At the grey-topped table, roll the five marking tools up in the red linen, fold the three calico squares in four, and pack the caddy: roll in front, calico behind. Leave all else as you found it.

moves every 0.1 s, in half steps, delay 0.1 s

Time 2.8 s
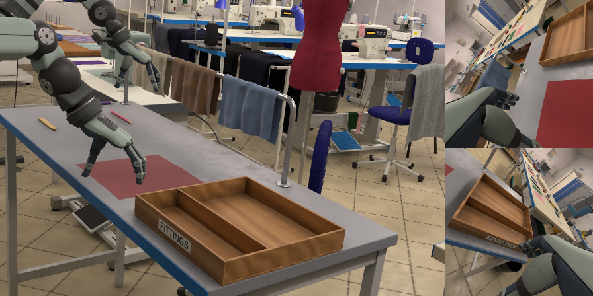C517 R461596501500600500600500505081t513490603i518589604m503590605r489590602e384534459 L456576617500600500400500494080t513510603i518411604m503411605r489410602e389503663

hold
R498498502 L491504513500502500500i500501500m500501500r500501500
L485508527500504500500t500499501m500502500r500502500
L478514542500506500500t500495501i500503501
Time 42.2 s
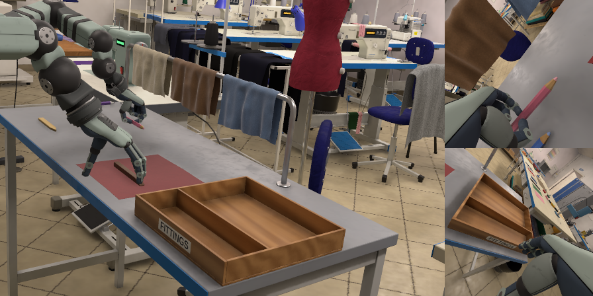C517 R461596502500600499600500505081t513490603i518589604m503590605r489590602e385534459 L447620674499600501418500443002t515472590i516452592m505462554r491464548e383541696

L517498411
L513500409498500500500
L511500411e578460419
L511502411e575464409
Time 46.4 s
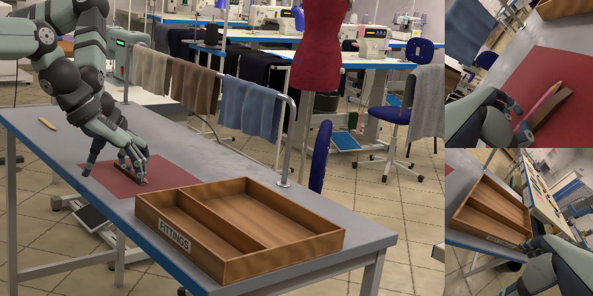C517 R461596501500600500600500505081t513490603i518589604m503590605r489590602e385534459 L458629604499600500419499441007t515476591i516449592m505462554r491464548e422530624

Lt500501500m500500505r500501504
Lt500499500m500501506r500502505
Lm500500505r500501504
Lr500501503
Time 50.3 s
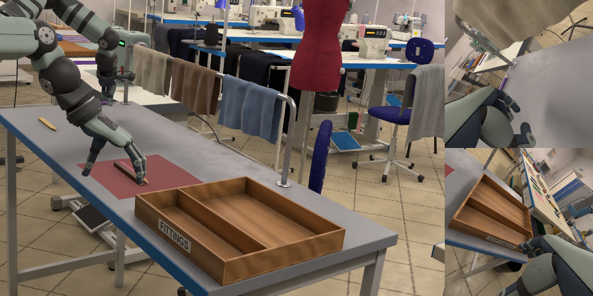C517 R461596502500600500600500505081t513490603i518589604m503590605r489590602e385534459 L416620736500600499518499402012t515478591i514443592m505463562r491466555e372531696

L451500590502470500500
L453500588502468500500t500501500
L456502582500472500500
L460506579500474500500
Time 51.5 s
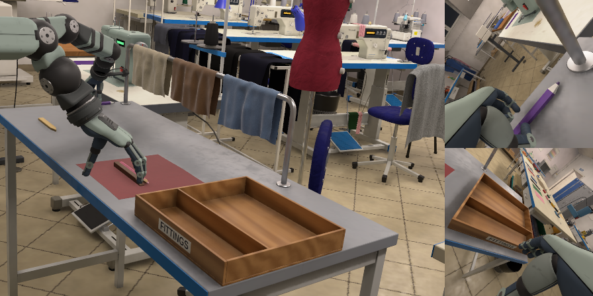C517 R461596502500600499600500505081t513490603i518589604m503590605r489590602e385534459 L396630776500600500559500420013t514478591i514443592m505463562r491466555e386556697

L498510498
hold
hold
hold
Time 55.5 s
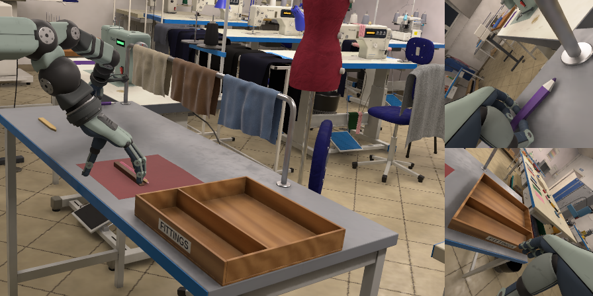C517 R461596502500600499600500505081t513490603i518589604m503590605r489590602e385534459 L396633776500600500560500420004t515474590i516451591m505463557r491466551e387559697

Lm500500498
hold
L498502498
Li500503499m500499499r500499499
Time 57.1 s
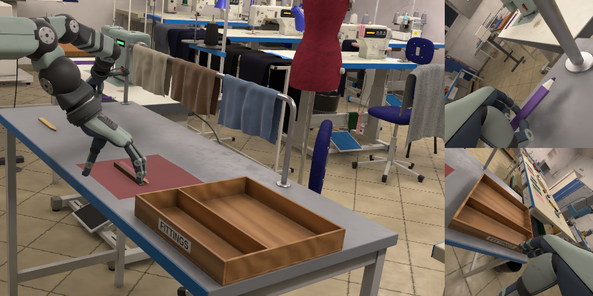C517 R461596502500600499600500505081t513490603i518589604m503590605r489590602e385534459 L397626775500600500558500419004t515473590i515451591m505462554r491464548e384551697

L512466459500512502500
L521472446500518500500
L526482438500524500500
L531490431500526500500
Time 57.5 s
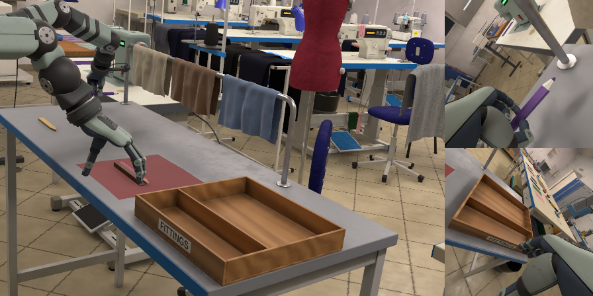C517 R461596502500600499600500505081t513490603i518589604m503590605r489590602e385534459 L401621766500600500549500413004t515473590i515451591m505462554r491464548e375540698

L536494423500528500500
L540496419500528500500
L540496417500526500500
L538498417500526500500
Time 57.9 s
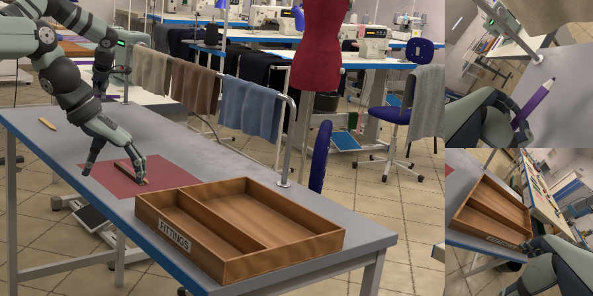C517 R461596502500600499600500505081t513490603i518589604m503590605r489590602e385534459 L409620750500600500530500405004t515473590i515451591m505462554r491464548e371534697

L538496421498526500500
L538498419498526500500
L538498419500528498500
L538498419500528500500
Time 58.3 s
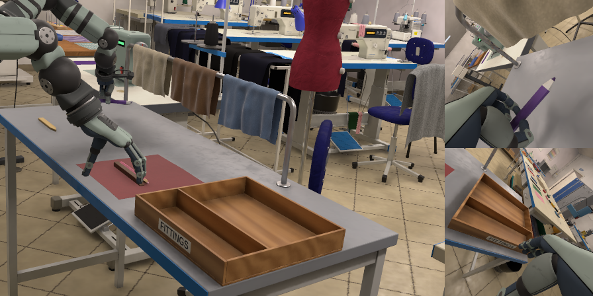C517 R461596502500600499600500505081t513490603i518589604m503590605r489590602e385534459 L418620732500600500511500401004t515473590i515451591m505462554r491464548e373529695

L538496419498526500500e521490488
L538498419498526500500
L538498421498528500500
L540498421500528500500
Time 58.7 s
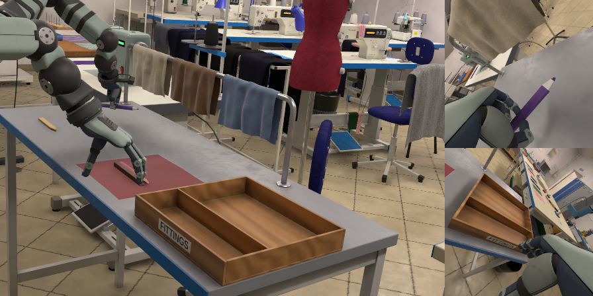C517 R461596502500600499600500505081t513490603i518589604m503590605r489590602e385534459 L426620715500600500490500400004t515473590i515451591m505462554r491464548e378527692

L538498419500526500500
L538498419498526500500
L538498419498528500500
L536498421498528500500
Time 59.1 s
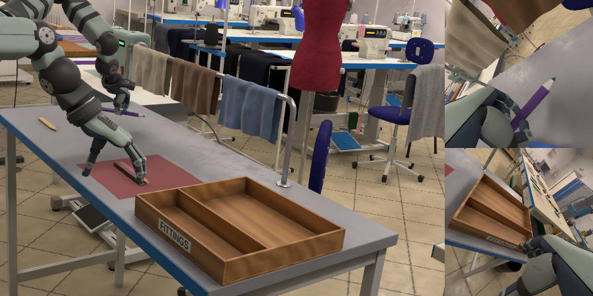C517 R461596502500600499600500505081t513490603i518589604m503590605r489590602e385534459 L435619698500600500470500405004t515473590i515451591m505462554r491464548e387523685

L536498421498526500500e541494470
L534498421500524500500e543496466
L530500421500522498500
L524500416498518498500
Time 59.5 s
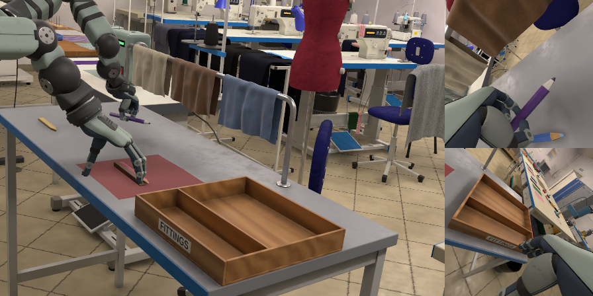C517 R461596502500600499600500505081t513490603i518589604m503590605r489590602e385534459 L443619680500600500453500412004t515473590i515451591m505462554r491464548e397521677

L520500414498516500500
L518500413500516500500
L516502415500514500500
L516502415498514500500
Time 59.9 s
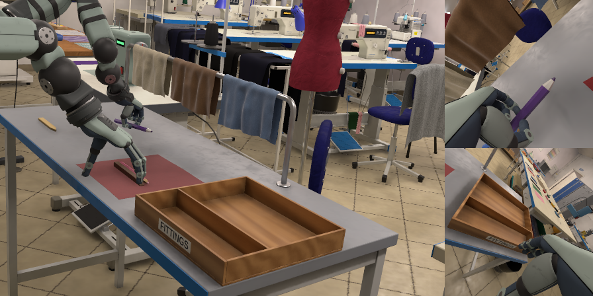C517 R461596501500600499600500505081t513490603i518589604m503590605r489590602e384534459 L448620662500600500442500419004t515473590i515451591m505462554r491464548e406520664

L518500415498514500500
L518500415500514500500e534506441
L518502413500514500500
L516502415498514500500
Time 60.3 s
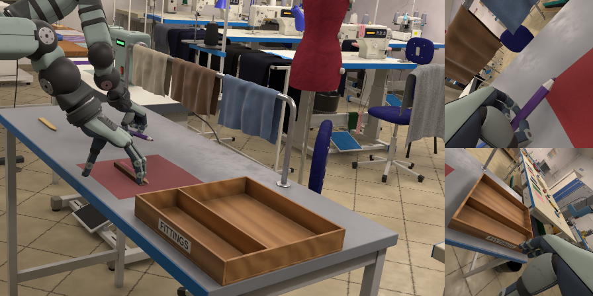C517 R461596501500600500600500505081t513490603i518589604m503590605r489590602e384534459 L453620643500600500434500425004t515473590i515451591m505462554r491464548e413520651

L516502415498516500500
L518502415500516500500
L518500417500514500500
L515500423500514500500
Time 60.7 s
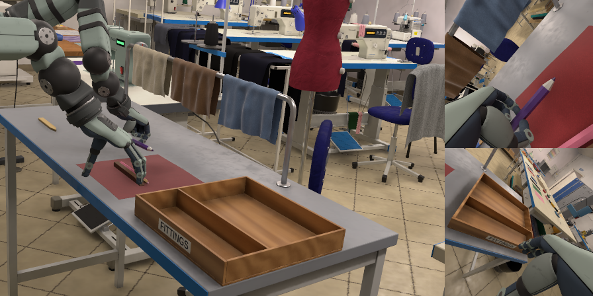C517 R461596501500600500600500505081t513490603i518589604m503590605r489590602e384534459 L457621624500600500426500433004t515473590i515451591m505462554r491464548e417521637

L515502431498512500500
L512506443498510500500
L508510455500510498500
L505518470
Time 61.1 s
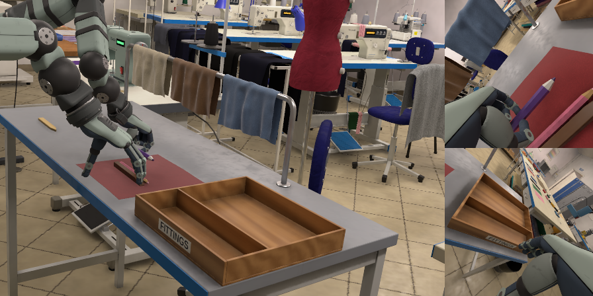C517 R461596501500600500600500505081t513490603i518589604m503590605r489590602e385534459 L460622610500600500420500440004t515473590i515451591m505462554r491464548e419524627

L502526484
L498524496498500500500
L498518500
L498510502
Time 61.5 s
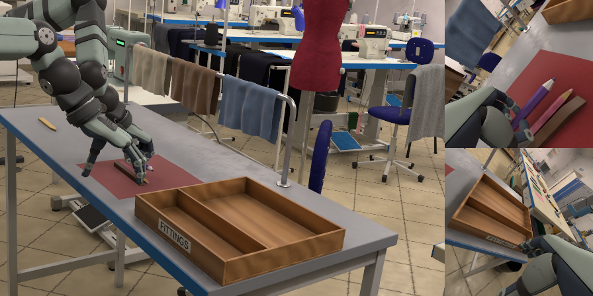C517 R461596501500600500600500505081t513490603i518589604m503590605r489590602e385534459 L461626606500600500419500441004t515473590i515451591m505462554r491464548e421527624

hold
hold
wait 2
L498498504
L499500506
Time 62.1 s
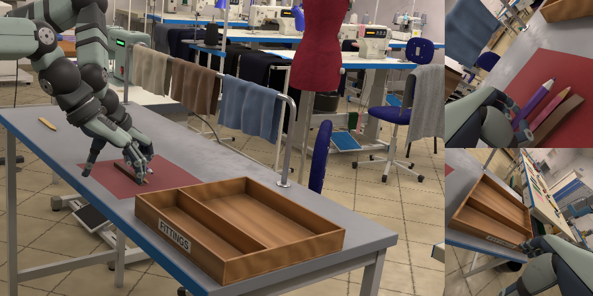C517 R461596501500600500600500505081t513490603i518589604m503590605r489590602e385534459 L461627606500600500419500441004t515473590i515451591m505462554r491464548e421528624

hold
hold
hold
L498500500
L498502500502500500500
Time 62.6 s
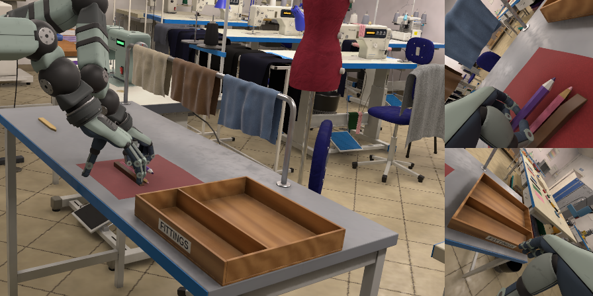C517 R461596501500600500600500505081t513490603i518589604m503590605r489590602e385534459 L461628607500600500419500441004t515473590i515451591m505462554r491464548e421528625

L498504498502502500500e506512499
L498506498e506512503
Le502506498
L496502500
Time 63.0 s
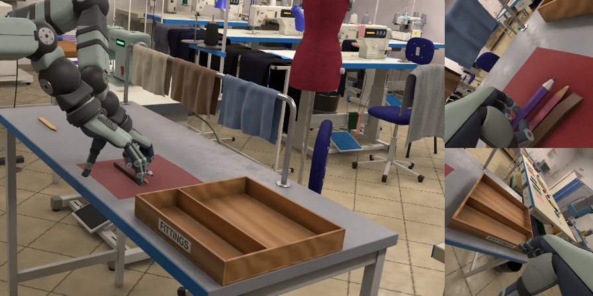C517 R461596501500600500600500505081t513490603i518589604m503590605r489590602e385534459 L461629606500600501419500442004t515473590i515451591m505462554r491464548e422529624

L496500500t500499500i500501500
Lt500501500i500499500
hold
Lt500501500i500499500
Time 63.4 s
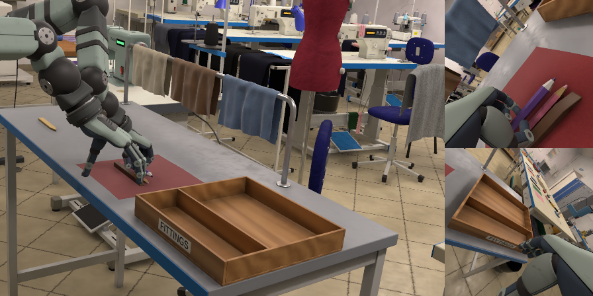C517 R461596501500600500600500505081t513490603i518589604m503590605r489590602e384534459 L461629606500600501419500442005t515474590i515450591m505462554r491464548e422530624

Lt500501500i500499500
Lt500503500i500497500
Li499495500m500501502r500501502
Lm500501504r500501504
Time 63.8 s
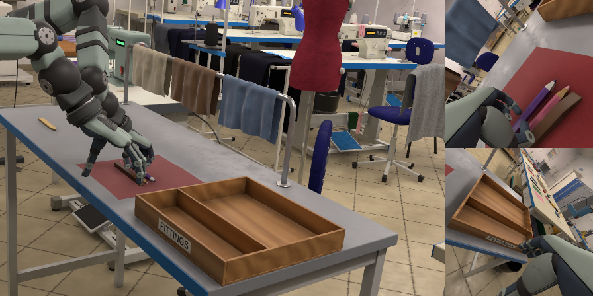C517 R461596501500600500600500505081t513490603i518589604m503590605r489590602e385534459 L461629606500600501419500442009t515476590i515447591m505462554r491464549e422530624

Lm500501506r500501505
Lm500500505r500501504
Lm500500504r500501503
Lt500499500
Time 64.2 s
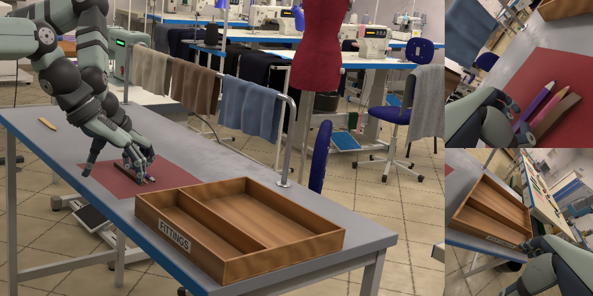C517 R461596501500600500600500505081t513490603i518589604m503590605r489590602e385534459 L461629606500600501419500442010t515477590i514445591m505463561r492466554e422529624

Lr500500502
Lm500500501r500500501
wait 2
R498494502 L498494502
R498480502e502482500 L498482502e502486502
R498464502e502464500 L498464502e502468500
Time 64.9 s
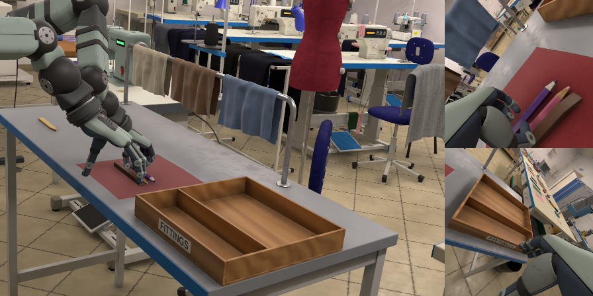C517 R461595501500600500600500505081t513490603i518589604m503590605r489590602e384533459 L461627606500600501419500442010t515476590i514445591m505464562r492466555e421528624

R498450502e502454502 L498452502e500456500
R496448502e502454502 L498448502e498454502
R498450502e502454502 L498452502e498456502
R498456502e504458502 L498458502e500460500
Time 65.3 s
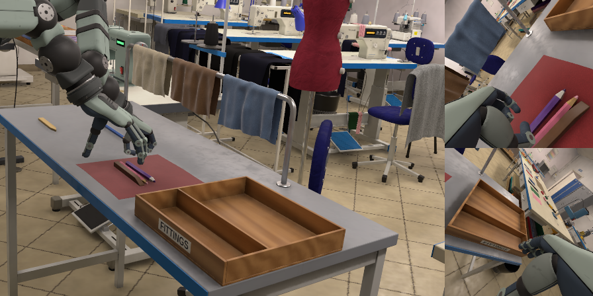C517 R461584501500600500600500505081t513490603i518589604m503590605r489590602e384523459 L461617606500600500419500442010t515476590i514445591m505464562r492466555e421518625

R498462502e504462500 L498464502e502464498
R498472502e504466498 L498472502e504472496
hold
hold
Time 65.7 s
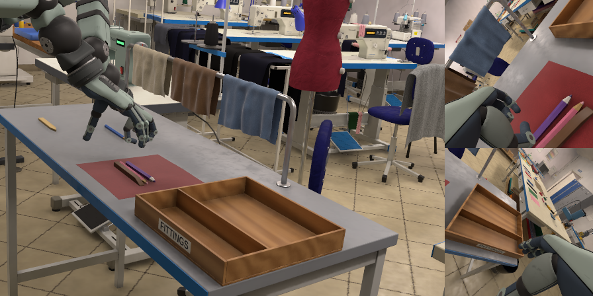C517 R461578501500600500600500505081t513490603i518589604m503590605r489590602e385516459 L461611606500600501419500442010t515476590i514445591m505464562r492466555e422512624

hold
hold
L498498502
L495500506
L490502517
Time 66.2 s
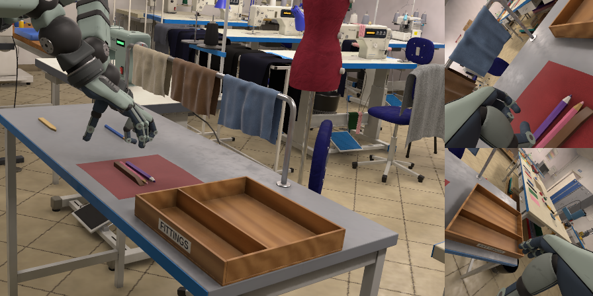C517 R461579501500600500600500505081t513490603i518589604m503590605r489590602e384517459 L461612606500600501419500442010t515476590i514445591m505464562r492466555e422512624

L483504530t500501500i500499500
L473508546
L464512561
L457516574498502500500t500501500
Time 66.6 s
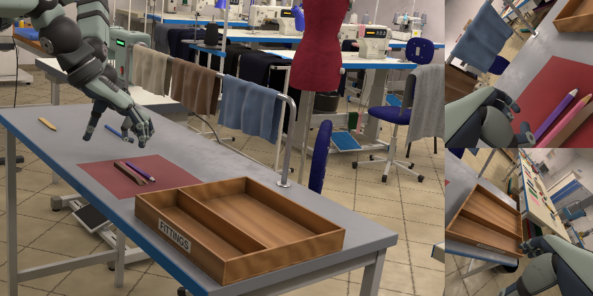C517 R461579501500600500600500505081t513490603i518589604m503590605r489590602e385516459 L457613613500600501419500442011t515477590i514444591m505464562r492466555e422511631

L450518586t500501500i500499500
L447520587
L447520589t500502500i500499500
L447518587
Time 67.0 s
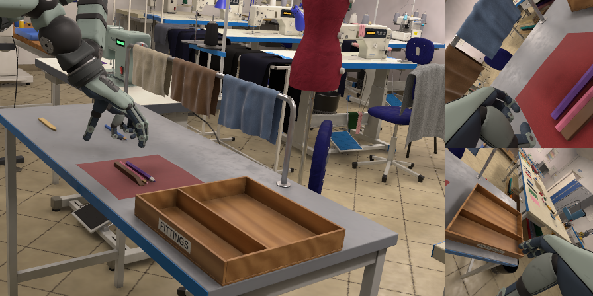C517 R461579501500600500600500505081t513490603i518589604m503590605r489590602e384517459 L447618631500600500418500442012t514478590i514443591m505464562r492466555e420512645

L445516587i500499500e480514586
L442514585
L436514582i500499500
L434510580
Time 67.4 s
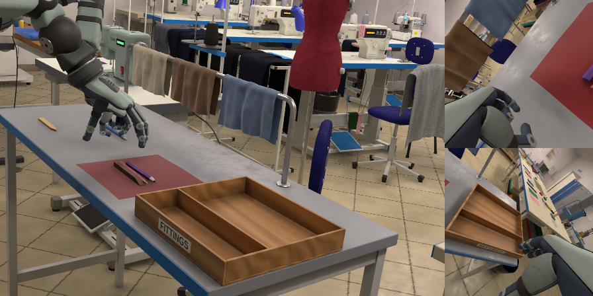C517 R461579501500600500600500505081t513490603i518589604m503590605r489590602e384517459 L435621650500600500418500442014t514479590i514442592m505464562r492466555e414514664

L432506578t500501500i500499500
L430506580
L432504576t499502500e343516627
L440504562e342520597
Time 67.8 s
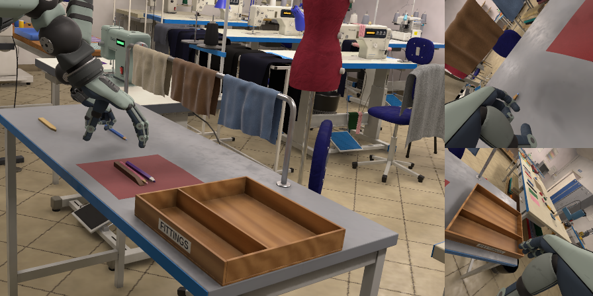C517 R461579501500600500600500505081t513490603i518589604m503590605r489590602e384517459 L420623666499600500418499442015t514480590i514441592m505464562r492466555e389517691

L451506546e376512556
L456508538i499499500e413496526
L452506540e445476507
L444504543e472472495
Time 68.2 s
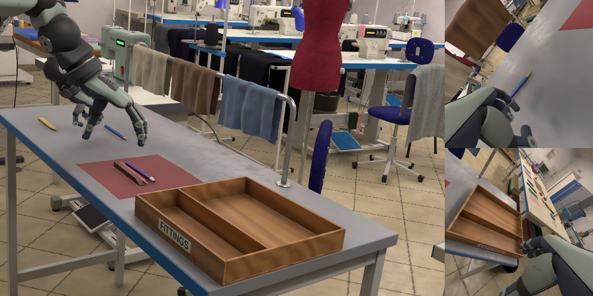C517 R461578502500600499600500505081t513490603i518589604m503590605r489590602e385516459 L410625676500600499418499443016t514481590i514441592m505464562r492466555e368517698

L435502548e486478495
R496498502 L423502551e500492496
L415502552500500498500e510506501
L419502550e514516503
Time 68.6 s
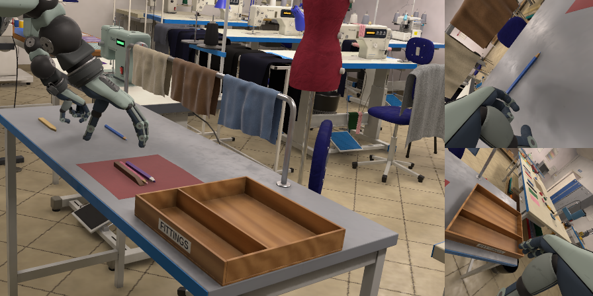C517 R461579502500600500600500505081t513490603i518589604m503590605r489590602e385516459 L395626687499600499418499443017t514481590i514440592m505464562r492466555e368514697

L427502543e503520506
L436504536
L445506529t500501500i500499500
L458514520
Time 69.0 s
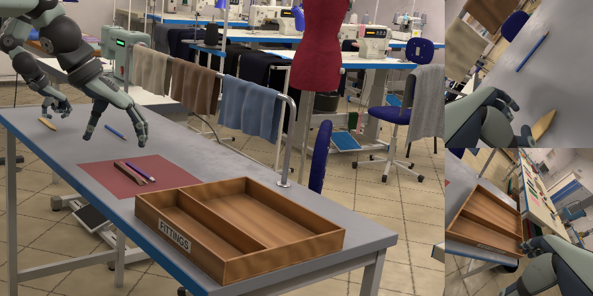C517 R461579502500600499600500505081t513490603i518589604m503590605r489590602e385516459 L380626696500600499418499443017t514481590i514440592m505464562r492466555e367518699

L470520515
L485522509
L496520502
hold
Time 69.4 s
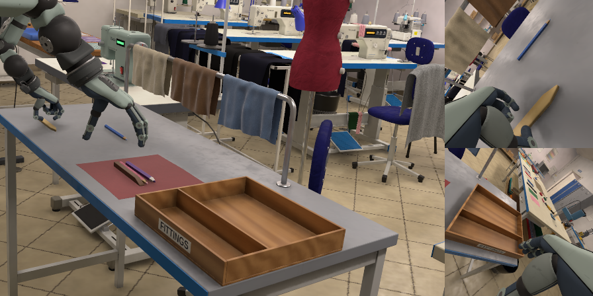C517 R461578502500600499600500505081t513490603i518589604m503590605r489590602e385516459 L375631699500600499418500443018t514482590i514439592m505464562r492466555e364523701

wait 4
L498500498
hold
hold
hold
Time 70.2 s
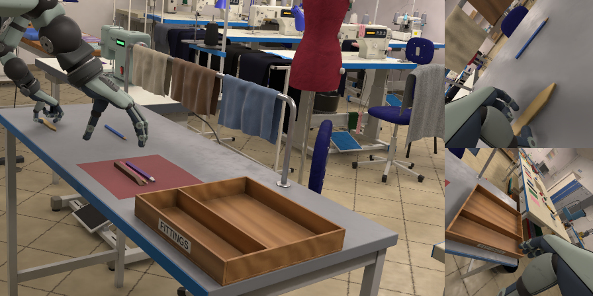C517 R461579502500600499600500505081t513490603i518589604m503590605r489590602e385516459 L375631698500600500418500443018t514482590i514439592m505464562r492466555e363524701

L498502500
L496506500
L496508500
L498508500
L498506500
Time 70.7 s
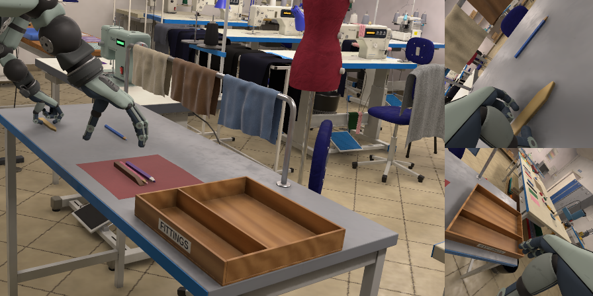C517 R461579502500600499600500505081t513490603i518589604m503590605r489590602e385516459 L375633698500600500418500443018t514482590i514439592m505464562r492466555e363525702

hold
L498500500
L498502500
hold
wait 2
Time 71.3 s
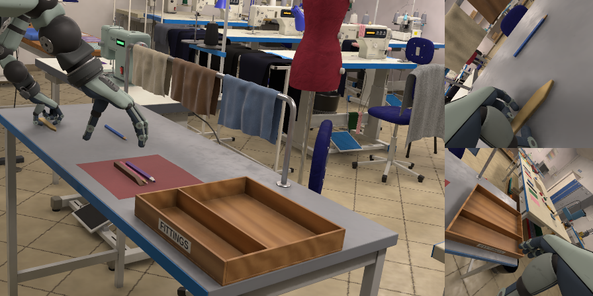C517 R461579502500600499600500505081t513490603i518589604m503590605r489590602e385516459 L375634698500600500418500443018t514482590i514439591m505464562r492466555e362526702

Lt500498500i500502500
Lt501495500i501504500
hold
Li501504501
Lt500498500i500504501
L498500498i500504501
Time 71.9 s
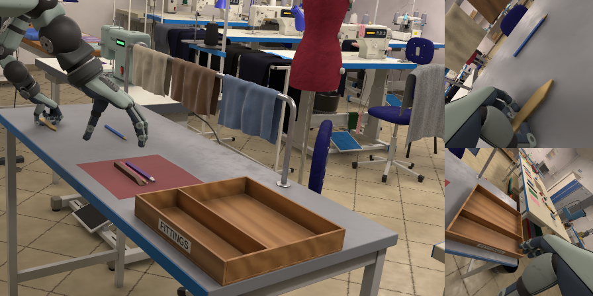C517 R461579502500600499600500505081t513490603i518589604m503590605r489590602e385516459 L375634698500600500418500443010t514477590i515444591m505464562r492466555e362526702

Lt500498500i500505500
Lt500497500i500505500
Lt500497500i500505500
Lt500500499i500501499
Lt500498498i500503498m500500498r500500498
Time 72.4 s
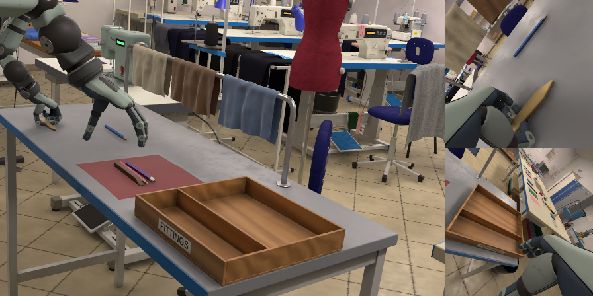C517 R461579502500600499600500505081t513490603i518589604m503590605r489590602e385516459 L375634698500600500418500443007t514476591i515448592m505464562r492466555e362526702

Lm500500497
Lt501496499r500500497
L498500500m500500497
Li501504499m500500497r500500498
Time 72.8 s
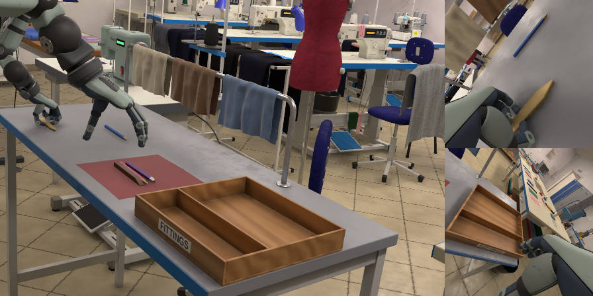C517 R461579502500600499600500505081t513490603i518589604m503590605r489590602e385516459 L375634698500600500418499443007t514475590i515448591m505463560r492466553e362526702

Lr500500498
hold
L498502500m500500497r500500498
hold
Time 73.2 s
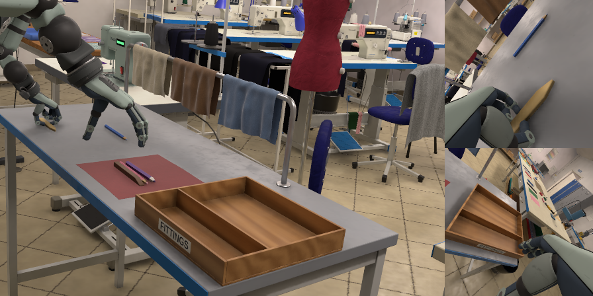C517 R461579502500600499600500505081t513490603i518589604m503590605r489590602e385516459 L375634698500600500418500443007t515475590i515449591m506463556r492466551e362526702

hold
L498494500m500499499r500499499
L498490500
L500486500
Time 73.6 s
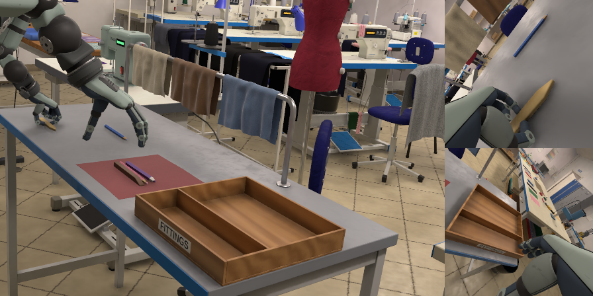C517 R461579502500600499600500505081t513490603i518589604m503590605r489590602e385516459 L375633698500600500418500443007t515475590i515449591m506463554r492466549e363525702

L498482498
L498480498r500499499
L500482498
L509488493
